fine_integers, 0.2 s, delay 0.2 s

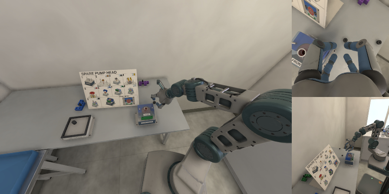R 477 182 996, 36 38 -85, 20 -92 -33, 37, tips 0 -28 158, 28 0 158, 0 28 158, -28 0 157. Base. Head 12 49. Camera 17 178 1540, 65 13 -75, 20 -98 0
47688,18237,99585,-27022,-1884,-5706,3721,0,-2795,15770,2841,0,15769,0,2825,15758,-2835,0,15737,0,0,0,2024,8505

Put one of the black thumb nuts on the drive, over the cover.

49772,16556,94852,-25475,1140,-5957,3712,0,-2788,15772,2859,0,15763,0,2819,15731,-2889,0,15763,-2,1,0,2015,8503
